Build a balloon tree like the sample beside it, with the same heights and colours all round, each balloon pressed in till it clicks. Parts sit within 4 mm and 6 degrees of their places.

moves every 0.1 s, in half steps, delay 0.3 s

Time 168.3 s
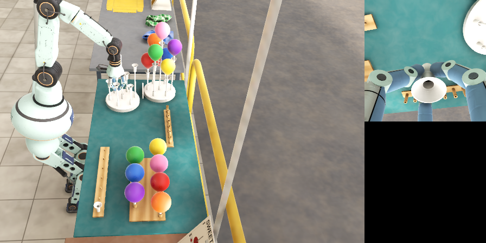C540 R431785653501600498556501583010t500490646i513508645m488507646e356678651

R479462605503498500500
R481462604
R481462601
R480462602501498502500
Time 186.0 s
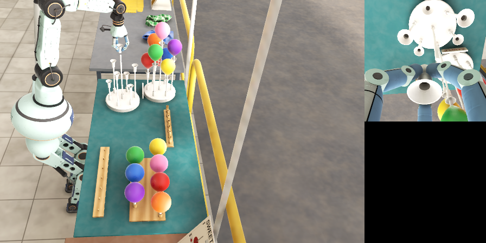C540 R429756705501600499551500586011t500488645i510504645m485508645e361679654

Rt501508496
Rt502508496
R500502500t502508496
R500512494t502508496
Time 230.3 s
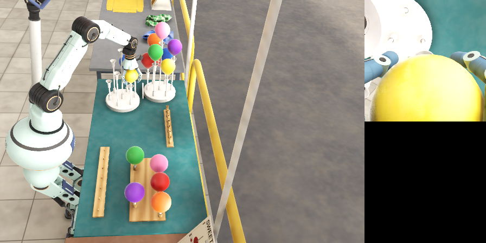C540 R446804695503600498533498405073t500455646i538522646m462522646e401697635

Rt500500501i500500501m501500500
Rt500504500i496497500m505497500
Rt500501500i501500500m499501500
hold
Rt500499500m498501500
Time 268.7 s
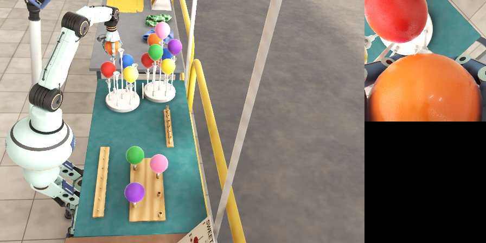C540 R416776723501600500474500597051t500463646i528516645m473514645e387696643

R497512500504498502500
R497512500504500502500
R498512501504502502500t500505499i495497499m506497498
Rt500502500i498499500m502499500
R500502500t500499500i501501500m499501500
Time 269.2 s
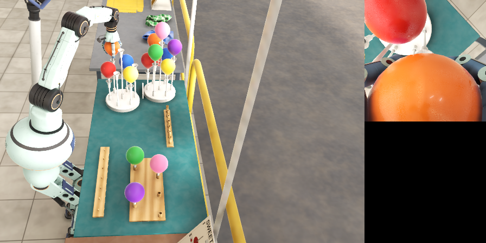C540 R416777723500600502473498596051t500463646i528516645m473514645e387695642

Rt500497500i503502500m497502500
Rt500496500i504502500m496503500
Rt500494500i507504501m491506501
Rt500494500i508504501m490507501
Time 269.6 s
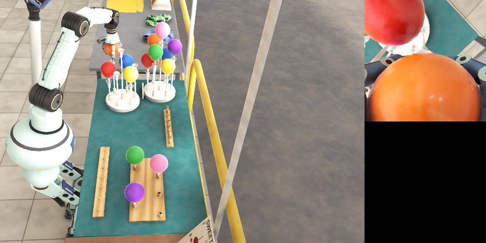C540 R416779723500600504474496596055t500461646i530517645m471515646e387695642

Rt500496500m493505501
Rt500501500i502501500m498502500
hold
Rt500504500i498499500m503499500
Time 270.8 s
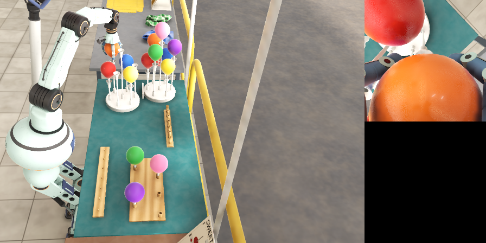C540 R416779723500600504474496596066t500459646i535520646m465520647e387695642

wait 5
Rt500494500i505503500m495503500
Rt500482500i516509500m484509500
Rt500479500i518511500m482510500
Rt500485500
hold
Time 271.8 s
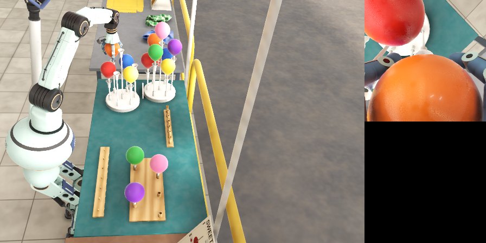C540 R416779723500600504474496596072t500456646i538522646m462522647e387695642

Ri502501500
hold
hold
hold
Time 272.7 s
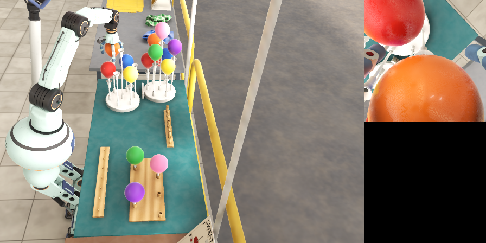C540 R416779723500600504474496596109t500437647i554531646m446531647e387695642

R500432500
R500426500
R500428500
R500442500
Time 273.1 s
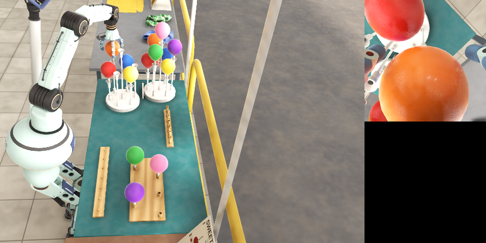C540 R416769723500600504474496596109t500437647i554531646m446531647e386693640

R500458500
R500478500
R500494500
hold
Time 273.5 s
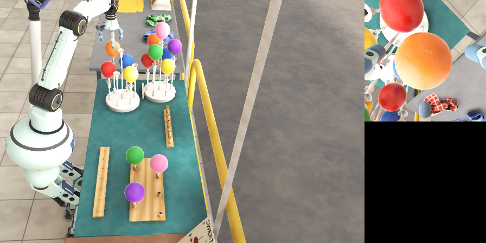C540 R416755723500600504474496596109t500437647i554531646m446531647e385693640

hold
R503484492
R507470478
R515472453
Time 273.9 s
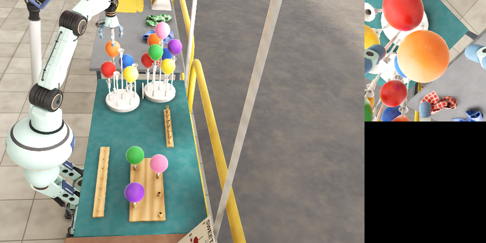C540 R416753723500600504474496596109t500437647i554531646m446531647e385693640

R521486429
R528502410
R531514402
R532522399
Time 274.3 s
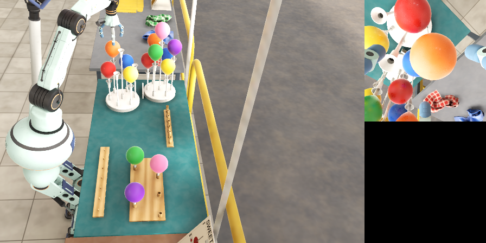C540 R419748714500600504474496597109t500437647i554531646m446531647e385687631

R532526399
R531530402497498500500
R530534403
R530536403
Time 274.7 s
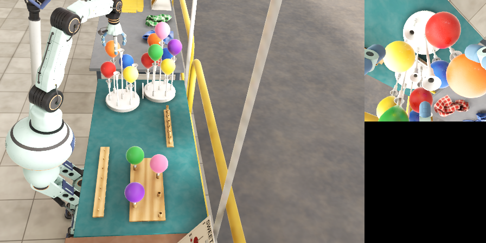C540 R426752691499600504474496596109t500437647i554531646m446531647e383679614

R530536403
R530536406
R531540404
R531540404
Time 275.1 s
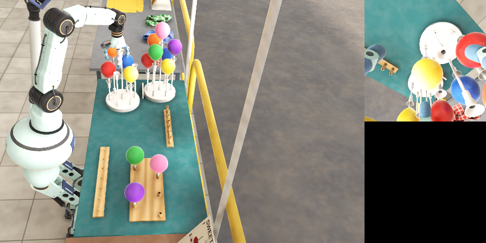C540 R432760670499600503473496596109t500437647i554531646m446531647e379676603

R530540406496500498500
R528542407
R528542407
R530542406
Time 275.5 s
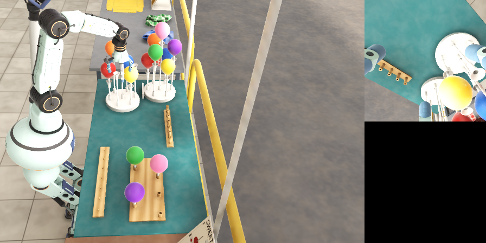C540 R439769648499600503473497596109t500437647i554531646m446531647e377674597

R531542404
R531544407
R530544409
R531544407
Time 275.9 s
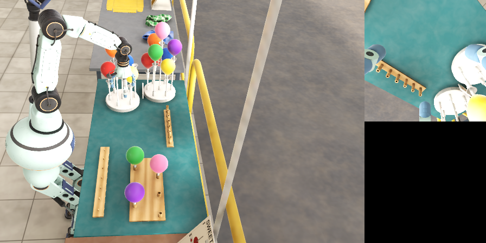C540 R446779627500600502473498596109t500437647i554531646m446531647e377674594

R533544406
R530546406496500498500
R528546407
R531546407
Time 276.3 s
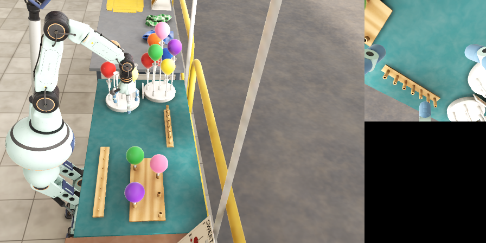C540 R452789607500600502473498596109t500437647i554531646m446531647e383676594

R532546409
R533548406
R531548407
R529542414
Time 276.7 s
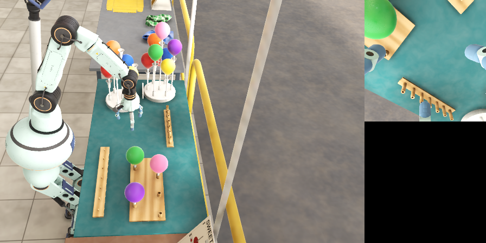C540 R459799586500600501473499596109t500437647i554531646m446531647e393679590

R525538425
R520530443
R513520463
R506510482
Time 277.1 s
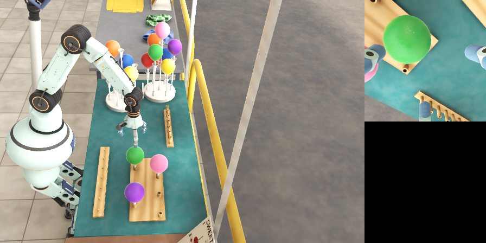C540 R465808567500600501473499596109t500437647i554531646m446531647e405685583

hold
hold
hold
R500522500499502498500
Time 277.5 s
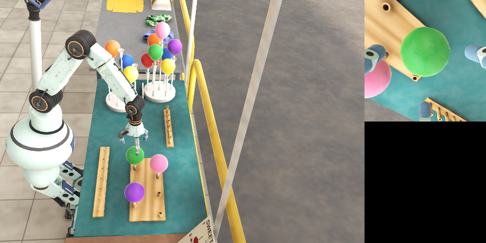C540 R467811562500600500473500596109t500437647i554531646m446531647e408687581

R497546500
R497570500499502498500
R500586500t500507500i495497500m504498500
R500590500
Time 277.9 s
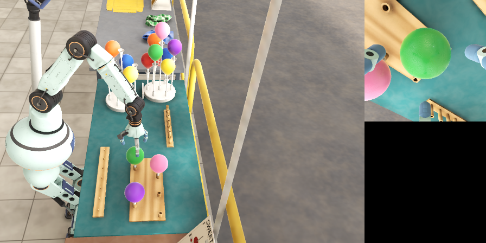C540 R466816562501600500473501596109t500437647i554531646m446531647e410689580

R500582500i495497500m504498500
R500564500t500501500i495497500m504498500
R500542500i495497500m504498500
R500520500t500501500i495497500m504498500
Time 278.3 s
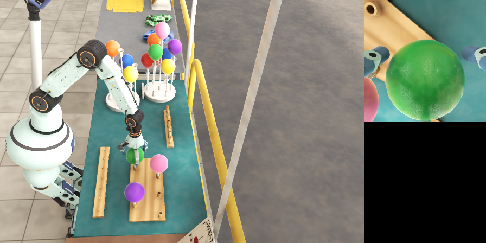C540 R466835562501600499474501597099t500444647i550529646m449529647e422699577

Rt500502500i495497500m504497500
Rt500503500i495497500m504497500
Rt500504500i495497500m504497500
Ri496497500m505498500
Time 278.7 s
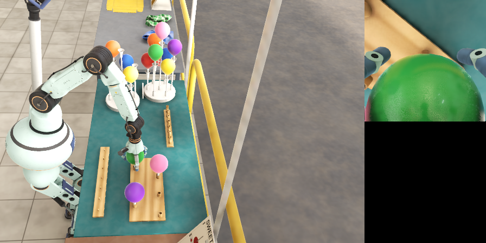C540 R466841562501600499474501597091t500444647i544526646m453527647e425702577

Rt500504500i496498500m505498500
Rt500505500i496498500m505498500
Rt500505500i496498500m504497500
Rt500505500i496498500m504497500
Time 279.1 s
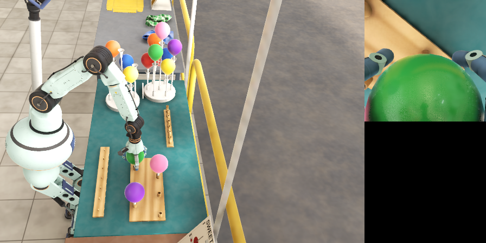C540 R466841562501600499474501597081t500448647i539522646m458524647e425702577

Rt500505500i496498500m504497500
Rt500505500i496498500m504498500
Rt500505500i496498500m504498500
Rt500505500i496498500m504498500
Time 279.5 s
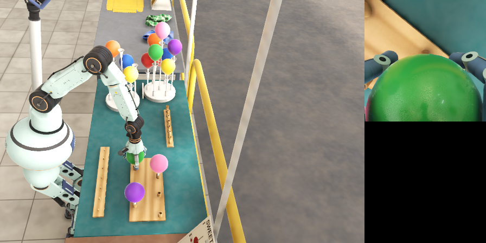C540 R466841562501600499474501597070t500455647i535520646m463521647e425702577

Rt500505500i496497500m504498500
Rt500505500i499499500m501500500
Rt500503499i497498499m503498499
Rt500505499i493496498m507495498
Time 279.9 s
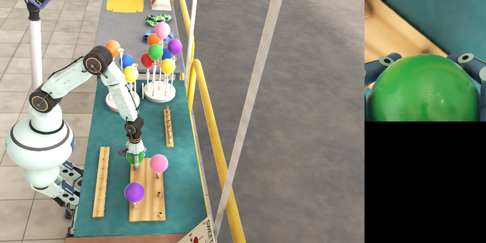C540 R466841562501600499474501597059t500461647i531518646m467519647e425702577

Rt500508498i489494497m511493497
Ri491495497
Rm507496498
R500496500
R500480500
R500462500
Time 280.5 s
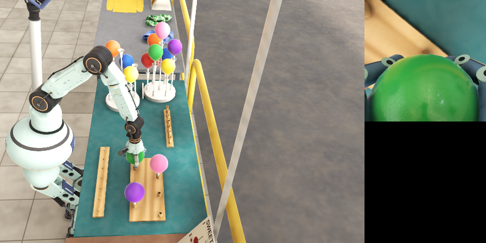C540 R466841562501600499474501597052t500463646i528516646m471516645e425702577

R500448500
R500442503
R494444518
R487450537
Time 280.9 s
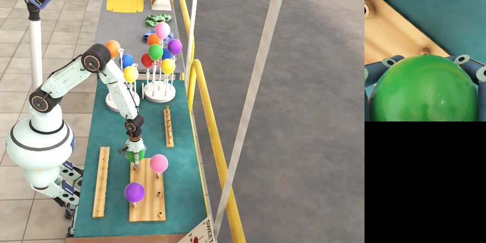C540 R466835562502600499474501597051t500464646i527516645m471516645e421698578

R480450559
R477448578
R472450587
R472450590
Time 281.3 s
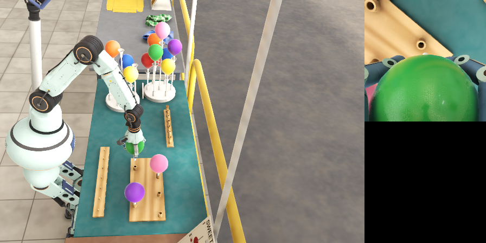C540 R464823567502600499474501597050t500465646i527516645m472516645e412690583

R472450590
R472452590501502502500
R472454590
R472454593
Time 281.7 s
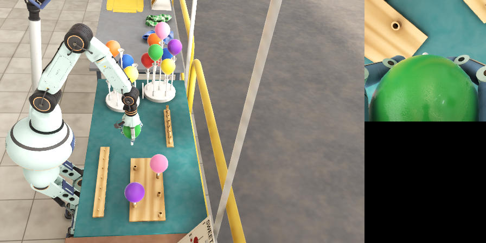C540 R458811587502600499474502597050t500465646i527516645m472516645e399682591

R472454590
R472454590
R472454593501502502500i494495498m506497499
R470454594
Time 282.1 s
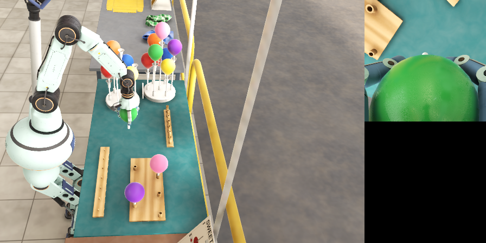C540 R452801607502600499475502597049t500465646i527516645m472516645e388678596

R472456593
R472456593504500502500
R470456594
R473456594501502502500
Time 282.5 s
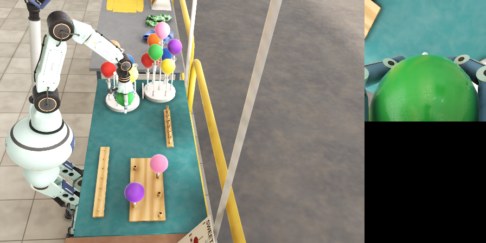C540 R445791627502600498476502597049t500465646i527515645m472516645e382676597

R473456594
R472458596
R472460593
R470460594
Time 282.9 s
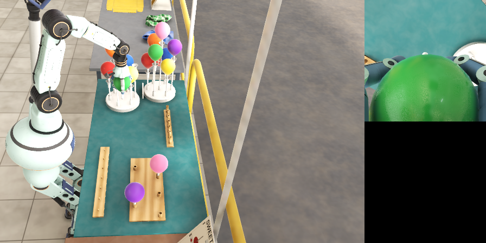C540 R439781647502600499477501597049t500465646i527515645m473516645e380676600

R470462594
R472466593501502502500
R474472589
R476480579
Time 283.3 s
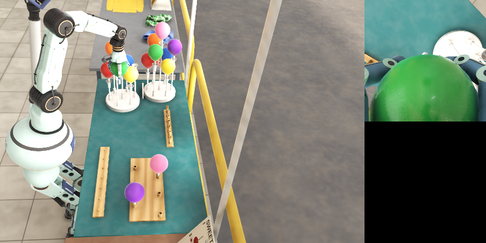C540 R432772668501600499477501597049t500465646i527515645m473516645e381677607

R481494558
R489506536503500500500
R496508514
hold
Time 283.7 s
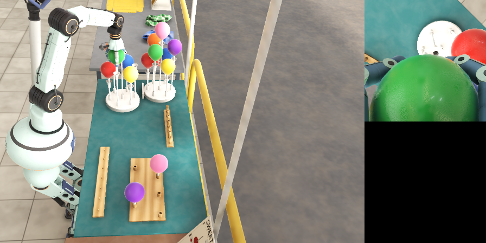C540 R427766686501600499478501598049t500465646i527515645m473516645e384680616

hold
R500500500
R500504500
R502520499
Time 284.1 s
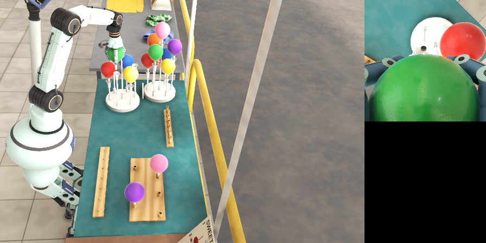C540 R426767689501600500478500598051t500464646i528515645m472516646e384681617

R505536496
R503540497
R500538500
R500532500
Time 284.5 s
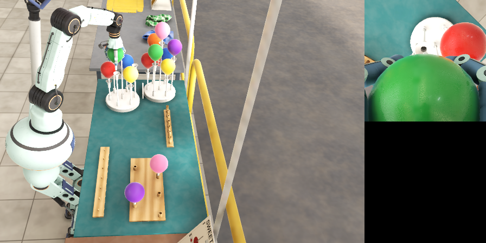C540 R426770689501600500478500598051t500463646i528516645m472516646e385681618

R499526498m505496498
R499522498
R500520500
R500528500
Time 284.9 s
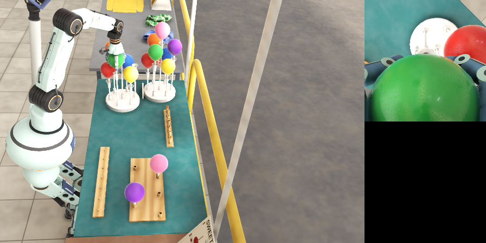C540 R426778689501600500478500598052t500463646i528516645m472516646e386682619

R500534500i492496498m507497498
hold
R500530500
hold
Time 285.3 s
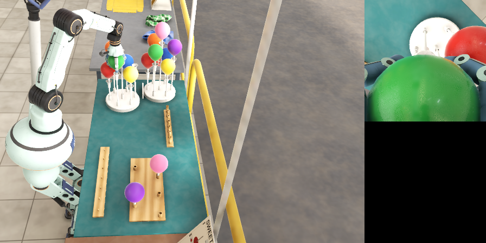C540 R426780689501600501478499598051t500463646i527515645m472515645e386682620

hold
R499516498
R500500500
R498486501
R498476501
R500480500
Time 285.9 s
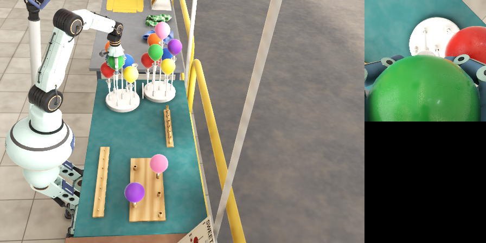C540 R426780689501600501478499598050t500463646i527515645m473516645e386682619

hold
hold
R500500500
hold
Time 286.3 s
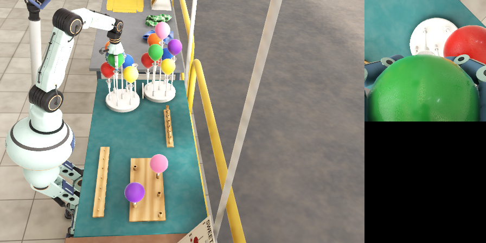C540 R426776689501600500478500598051t500463646i527515645m472516645e385682619

hold
R500510500
R500520500503500500500t500505499i494497499m505497499
R500516500t500502500i498499500m502499500
Rt500499500i501500500m499500500
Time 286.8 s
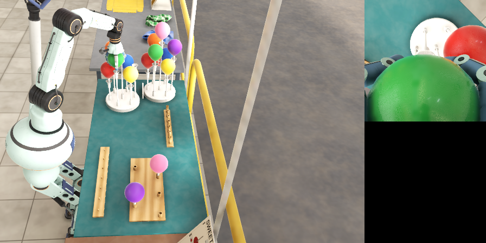C540 R426777689501600500478500598051t500463646i527515645m472516645e386682619

Rt500497500i502501500m498502500
Rt500496500i504502500m496502500
Rt500494500i508506501m493505501
Rt500494500i509506501m491505501
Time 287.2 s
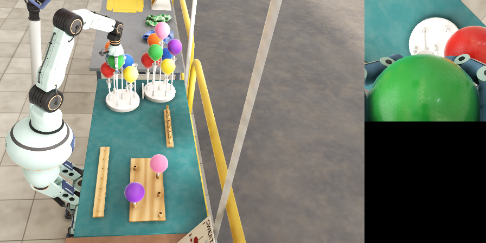C540 R426779689501600502478498598055t500460646i529516645m471517645e386682619

Rt500496500i508506501
Rt500501500i503502500m497502500
hold
Rt500504500i497498500m502499500
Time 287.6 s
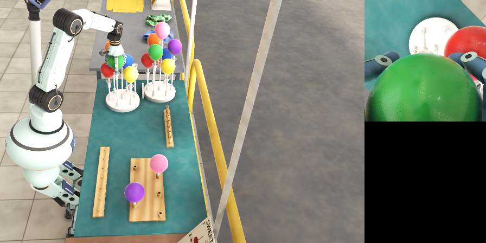C540 R426779689501600502478498598073t500454646i538522647m462522646e386682619

Ri496497500m504497500
Ri498499500m502499500
Rt500503500i496498500m504498500
Rt500501500i500501500m500500501
Ri501500500
